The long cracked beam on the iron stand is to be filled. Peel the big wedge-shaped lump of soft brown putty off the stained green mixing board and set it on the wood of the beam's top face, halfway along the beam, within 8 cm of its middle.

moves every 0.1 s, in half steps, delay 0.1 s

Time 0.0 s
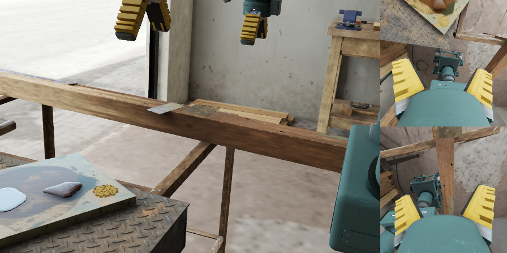C520 R545543538500600500537500593087e615453513 L484528446500600500538500593087e545457391

hold
R493504493500498500500 L497500492
R479508481500494500495 L491500479
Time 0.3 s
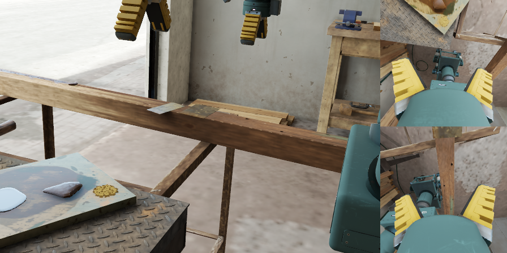C520 R545543538500600500537500593087e615453513 L484528446500600500538500593087e545457391

R460514463500490502500 L484500460
R444520450501486504492 L477500443
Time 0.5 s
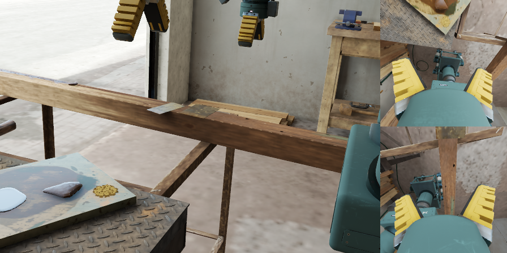C520 R542544535500600500535500594084e613454513 L483528443500600500538500593087e545457390

R434526439501484504500 L471500429
R430528436503482504495 L469502428
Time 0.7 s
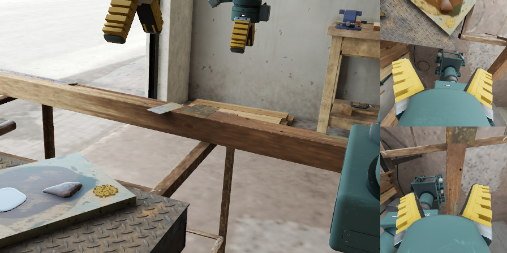C520 R536547529499600500530500596080e609454514 L480528436500600500538500593087e545456388

R425530432503482504500 L469500424
R425530432501482504500 L469500424
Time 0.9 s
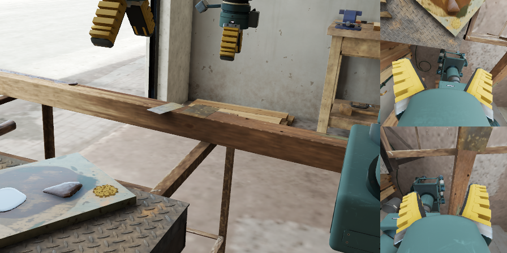C520 R528550522497600501523500597076e602456513 L477529428500600500538500593087e545457385

R427530432501480504500 L471500425
R425532432501480504500 L471500425
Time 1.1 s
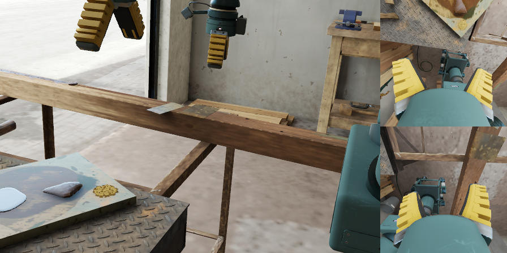C520 R519553514496600501516500599075e594458513 L473529419500600500538500593087e545457382

R425532432499482504500 L469500428
R427532432499482504497 L469500428
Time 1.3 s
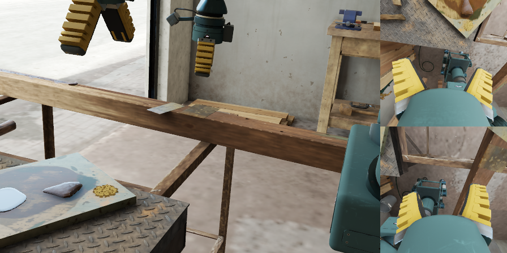C520 R511557507495600501509500600075e586461511 L470529411500600500538500593087e545457380

R427534432501482506500 L475500441
R425534430501480506500 L483500456
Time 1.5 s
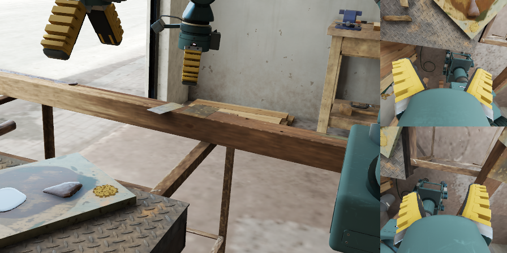C520 R503561500494600500502500600075e579464509 L467529404500600500538500593087e545458378

R426534434499480504500 L490500475
R428534436499482504500
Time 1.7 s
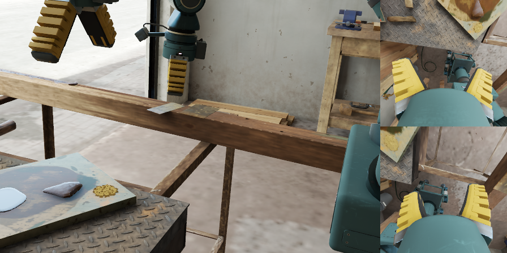C520 R495564492492600500494500600073e571468506 L465529400500600500538500593087e544458377

R428536434499482504500
R430536434501482504500
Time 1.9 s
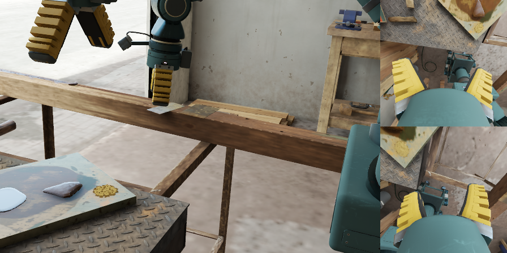C520 R487568485491600499487500599073e563473503 L465528399500600500538500593087e544459376

R428538434501480506500
R430538436499480506500
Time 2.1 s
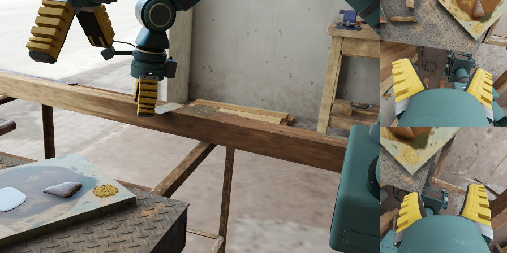C520 R479572477490599498480500598073e556479499 L465528399500600500538500593087e544459376

R430542436499482504500
R430542436499482504500
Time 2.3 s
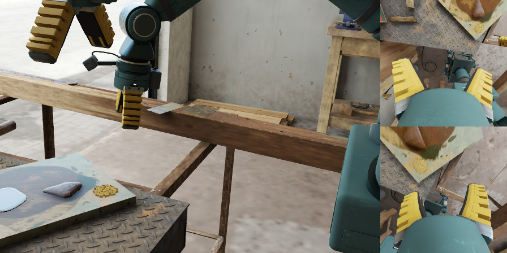C520 R472577470488599497473500596073e550486495 L465528399500600500538500593087e544459376

R428546436499480504500
R430546439499482504500
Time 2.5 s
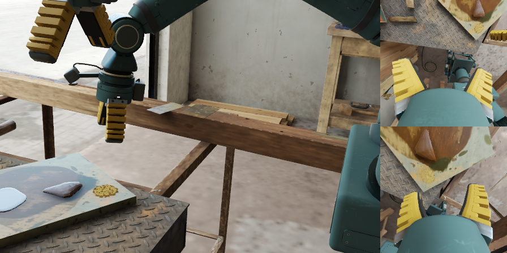C520 R464581463488599496466500594073e544494490 L465529399500600500538500593087e544459376

R435548441499486504500
R439548444499490504500
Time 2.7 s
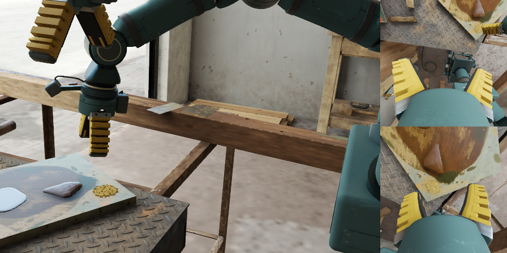C520 R456587456487599494460500592073e539504484 L465528399500600500538500593087e544459376

R453542458
R468532472
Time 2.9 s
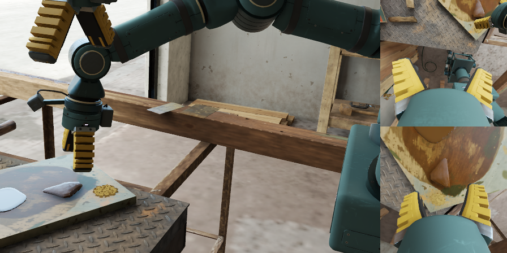C520 R450592450486599493457500590073e535515478 L465529399500600500538500593087e544459376

R482516485
R491506493
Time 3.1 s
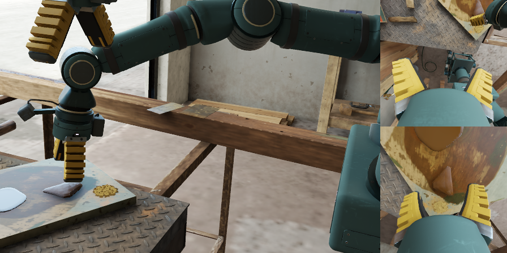C520 R448595448486599493457500590073e533523473 L465528399500600500538500593087e544459376

hold
hold
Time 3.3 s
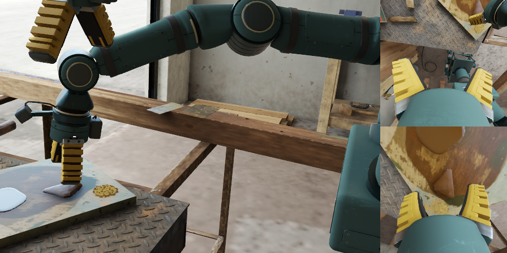C520 R447595447486599493457500590073e533526471 L465528399500600500538500593087e544459376

hold
hold
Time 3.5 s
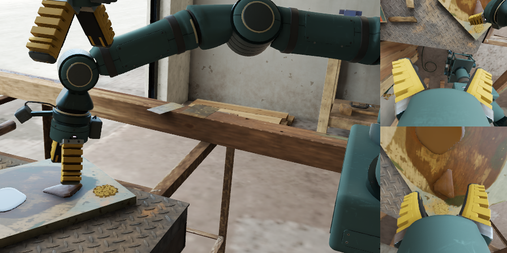C520 R447595448486599493457500590073e533526471 L465528399500600500538500593087e544459376

R500510500
R502522500
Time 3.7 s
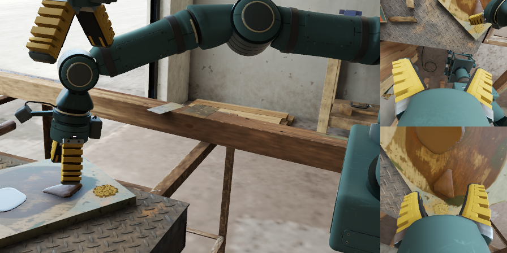C520 R447595448486599493458500591073e533526471 L465528399500600500538500593087e544459376

R502530500500502500500
R500532500500502500496
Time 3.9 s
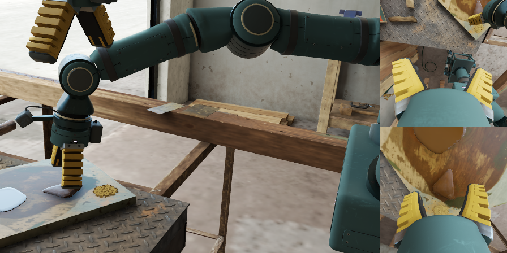C520 R447598448486599493458500591073e533527471 L465528399500600500538500593087e544459376

R500528500
R500520500500500500491
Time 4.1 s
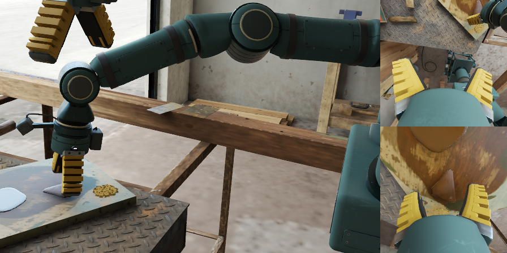C520 R447602448486599493458500591073e533529471 L465528399500600500538500593087e544459376

R500512500
R500508500
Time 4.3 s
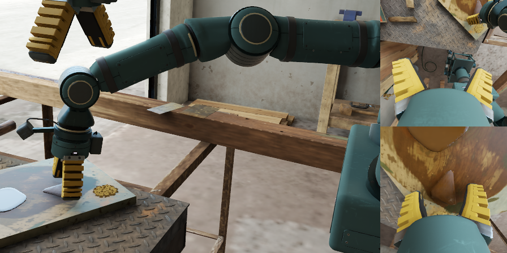C520 R447604448486599493458500591066e533531470 L465528399500600500538500593087e544459376

R500504500
hold
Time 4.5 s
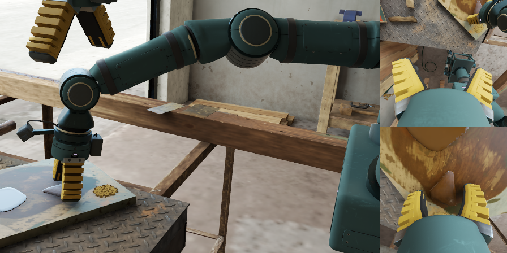C520 R447604448486599493458500591066e533532470 L465528399500600500538500593087e544459376

hold
hold
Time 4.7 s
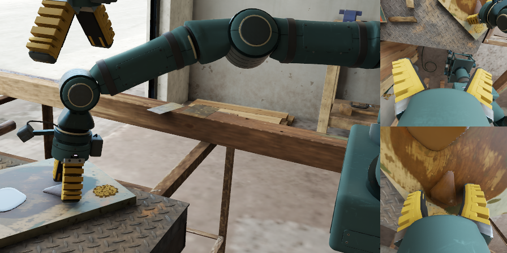C520 R447604448486599493458500591066e533532470 L465528399500600500538500593087e544459376

hold
hold
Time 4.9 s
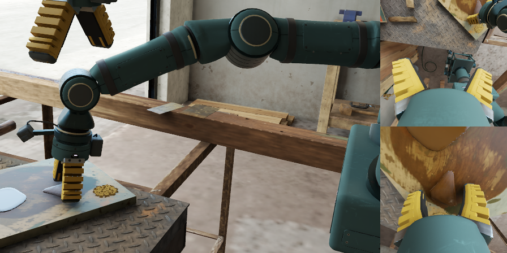C520 R447604448486599493458500591066e533532470 L465528399500600500538500593087e544459376

R500500500500500500460
R500500500500500500460
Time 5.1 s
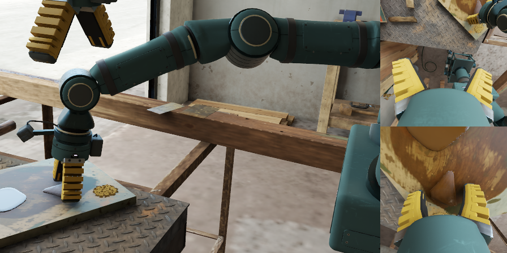C520 R447604448486599493458500591066e533532470 L465528399500600500538500593087e544459376

R500500500500500500460
hold
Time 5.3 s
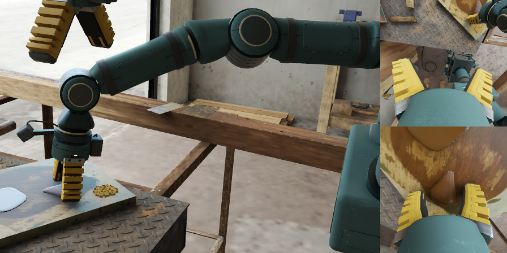C520 R447604448486599493458500591062e533532470 L465528399500600500538500593087e544459376

R500500500500500500471
hold
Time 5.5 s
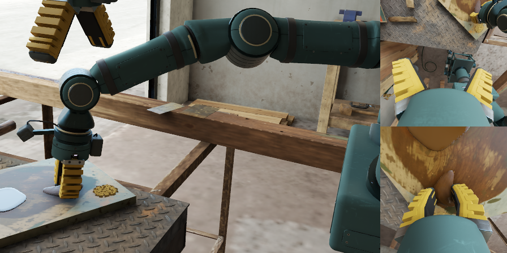C520 R447604448486599493458500591029e533532470 L465528399500600500538500593087e544459376

hold
hold
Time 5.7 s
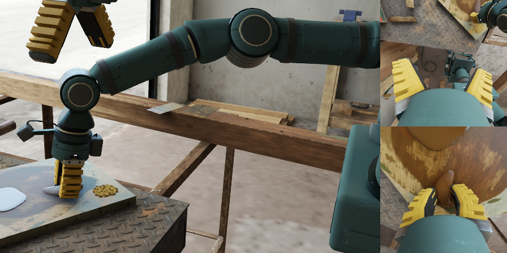C520 R447604448486599493458500591029e533532470 L465528399500600500538500593087e544459376

R500500500500500500495
hold
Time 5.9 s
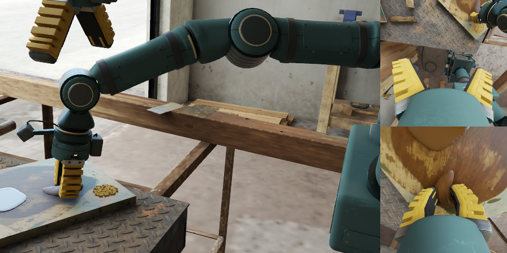C520 R447604448486599493458500591026e533532470 L465528399500600500538500593087e544459376

R500498500500500502500
R500496500499500504500
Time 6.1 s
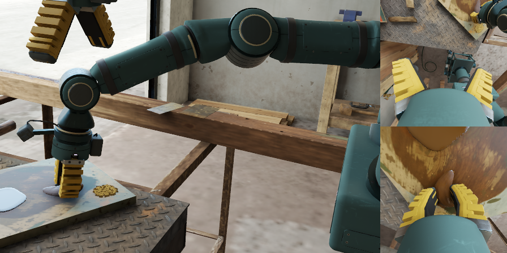C520 R447604448485599493458500591026e533531471 L465529399500600500538500593087e544459376

R498490500497500507500
R500486500497500507500
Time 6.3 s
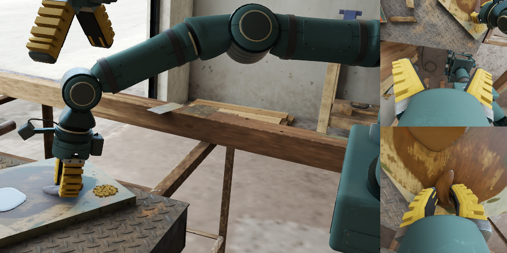C520 R447604448484598493458500591026e533530471 L465528399500600500538500593087e544459376

R500478500495500509500
R500472502495500509500
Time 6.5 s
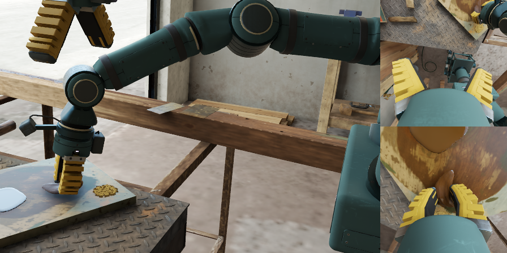C520 R447602447481598492458500591026e533527473 L465529399500600500538500593087e544459376

R501466508497500507500
R502466512497500505500
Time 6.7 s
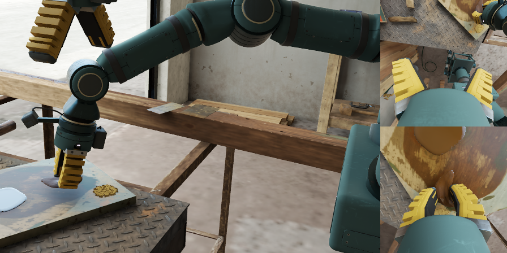C520 R447597448477597490458500591026e534520476 L465528399500600500538500593087e544459376

R502468514497500505500
R502476514
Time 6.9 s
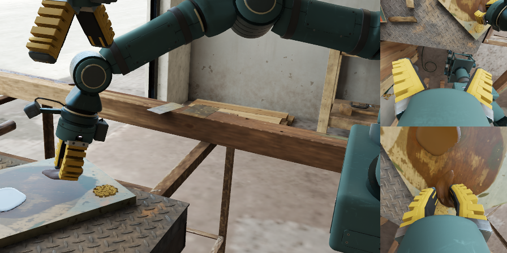C520 R447594450475596488458500591026e535516478 L465528399500600500538500593087e544459376

R501484510
hold
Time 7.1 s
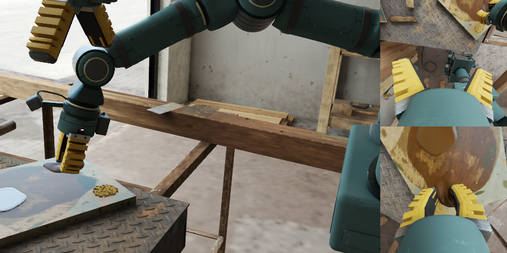C520 R448592451475596488458500591025e535514480 L465528399500600500538500593087e544459376

hold
hold
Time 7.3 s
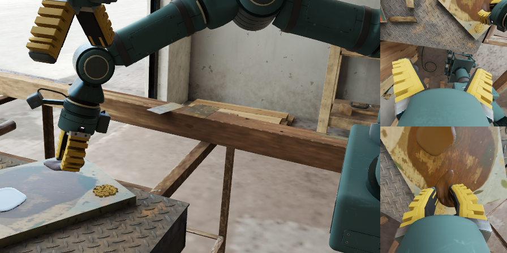C520 R448592451475596488458500591025e535514480 L465529399500600500538500593087e544459376

R502494516500504502500
R505488534500508502500
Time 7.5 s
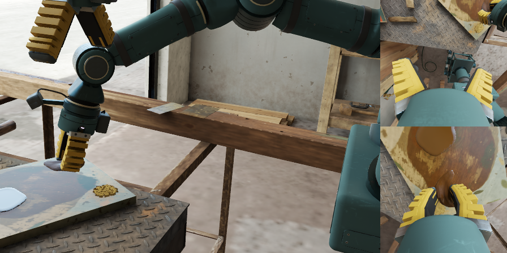C520 R448592451475596488459500591025e535514480 L465529399500600500538500593087e544459376

R508482557500514500500
R511482575500518500500
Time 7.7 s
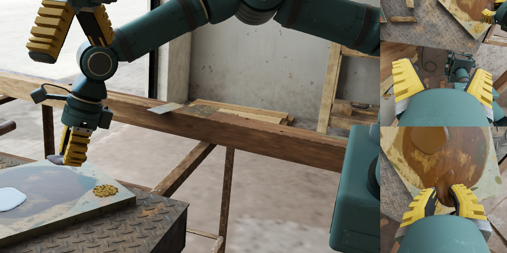C520 R448590456474596489462500593025e536512482 L465528399500600500538500593087e544459376

R513480591498520502500e519466558
R515482599498522502500e521470560
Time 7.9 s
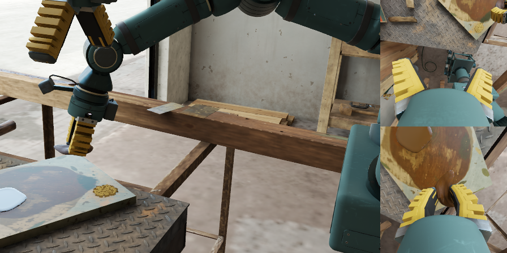C520 R450588468472596492471500596025e539506490 L465529399500600500538500593087e544459376

R515484605500524500500e522472553
R516486607500526500500
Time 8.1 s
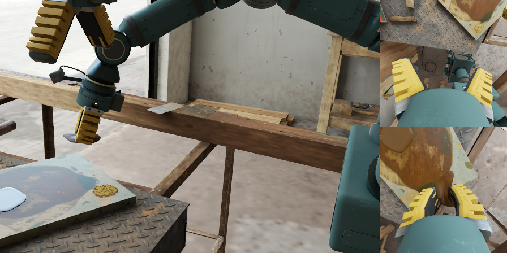C520 R451586476471596493478500597025e540505493 L465529399500600500538500593087e544459376

R515486605500526502500
R516488607500526502500
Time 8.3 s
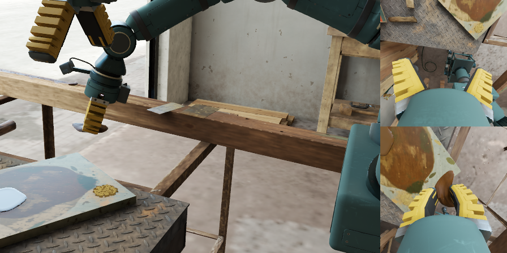C520 R453585488470595496487500599025e542502498 L465528399500600500538500593087e544458376

R515490605500524500500
R516492607500524500500
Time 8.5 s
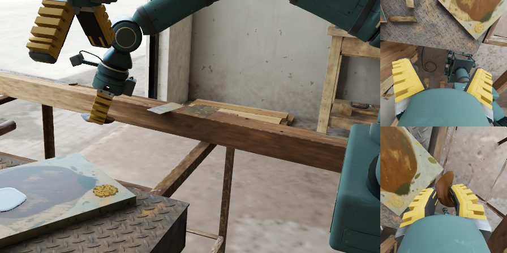C520 R455583499470595499497500600025e545500503 L465528399500600500538500593087e544458376

R516492609500524502500
R516492607500524502500
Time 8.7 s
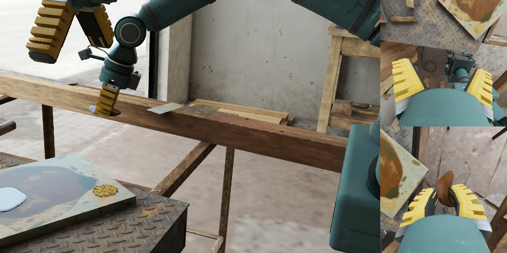C520 R456582511470595501506500600025e547499508 L465529399500600500538500593087e544458376

R516492607502526502500
R515496605502526502500
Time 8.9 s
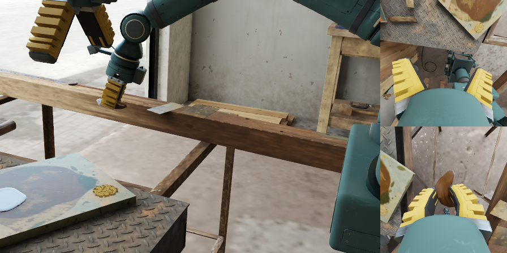C520 R459581525469595506518500598025e550499514 L465528399500600500538500593087e544458376

R516498607500524502500
R515498605500524502500
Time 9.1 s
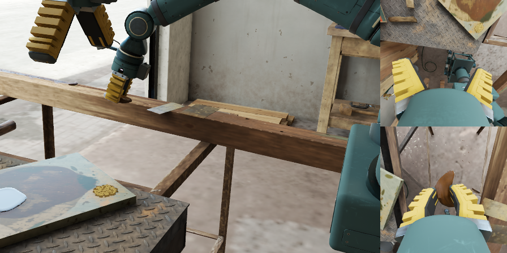C520 R460581534469595508525500597025e550499515 L465529399500600500538500593087e544458376

R516500607500524502500
R515502605502524502500
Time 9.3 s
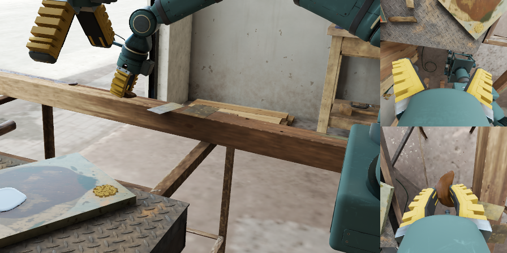C520 R462581546469595511534500594025e552501519 L465528399500600500538500593087e544458376

R515506605502524502500
R515510605500524502500
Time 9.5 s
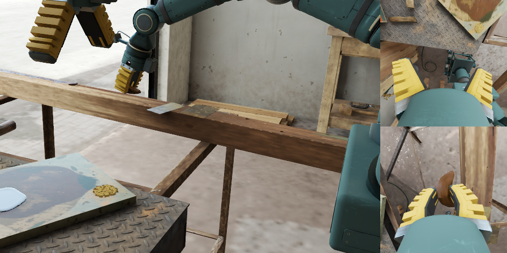C520 R463581557470594514542500591025e552505523 L465528399500600500538500593087e544458376

R514520597500522502500
R512528583502518502500
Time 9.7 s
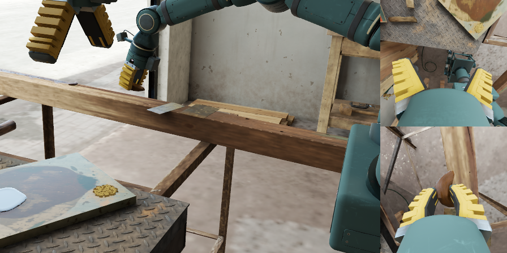C520 R465583569471594517550500587025e553510526 L465528399500600500538500593087e544458376

R508534553502510500500
R505538532
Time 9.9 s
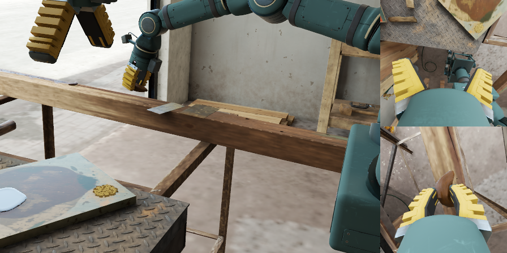C520 R466587578472594519555500583025e552520529 L465528399500600500538500593087e544458376

R500534516
R499528506
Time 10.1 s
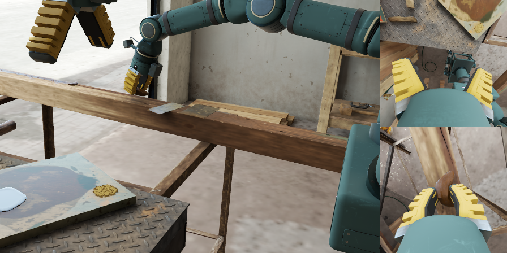C520 R467591580472594519555500583025e551525530 L465528399500600500538500593087e544458376

R500520500
R500514498
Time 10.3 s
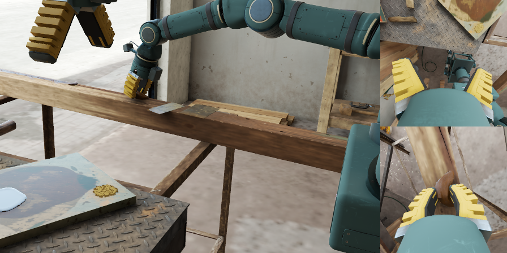C520 R467593580472594519555500583025e551526530 L465528399500600500538500593087e544458376

R500506500
hold
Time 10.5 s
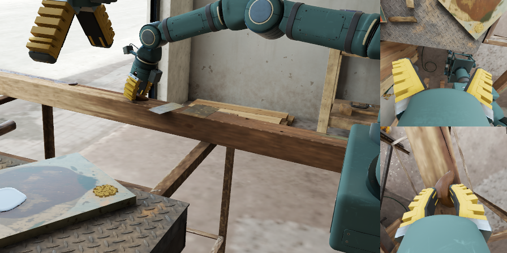C520 R467594580472594519555500583025e551527529 L465528399500600500538500593087e544458376

hold
hold
